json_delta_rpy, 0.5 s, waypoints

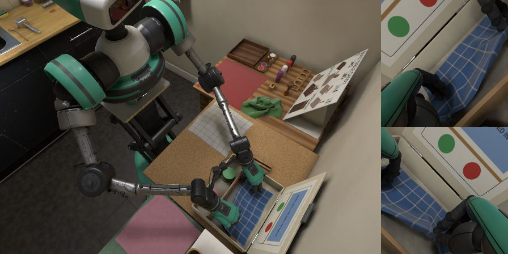R 606 -137 61, 8 0 -100, 97 22 8, 0, tips 14 41 125, 25 48 125, 3 48 125, -10 43 56, -22 42 51. L 597 30 22, 0 0 -100, -98 21 0, 39, tips 15 -20 124, 23 -74 126, 6 -74 125, -10 -41 65, -22 -40 59. Base. Camera 631 -310 926, -39 38 -84, 77 64 -7

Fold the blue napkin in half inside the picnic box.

{"right": {"position": {"x": -0.1, "y": 0.1, "z": 0.1}, "thumb": {"thumb_x": 3.2, "thumb_y": 23.8, "thumb_z": -9.7}, "index": {"index_x": -5.0, "index_y": -11.1, "index_z": -5.0}, "middle": {"middle_x": 2.7, "middle_y": -8.2, "middle_z": -4.5}, "ring": {"ring_x": -0.1, "ring_y": 0.2, "ring_z": -0.4}, "little": {"little_x": 0.6, "little_y": -0.5, "little_z": 0.3}}, "left": {"position": {"x": 0.2, "y": -0.1, "z": -2.4}, "rotation": {"roll": 0.1, "pitch": 0.0, "yaw": 0.0}, "grip": 0.25, "thumb": {"thumb_x": 0.1, "thumb_y": -7.7, "thumb_z": 0.0}, "index": {"index_x": 0.1, "index_y": 10.0, "index_z": 0.0}, "middle": {"middle_x": 0.0, "middle_y": 7.3, "middle_z": 0.0}, "ring": {"ring_x": 0.0, "ring_y": 0.0, "ring_z": 0.1}, "little": {"little_x": 0.2, "little_y": 0.0, "little_z": 0.1}}, "base": {"forward": 0.2, "left": 0.0, "turn_left": 0.0}}
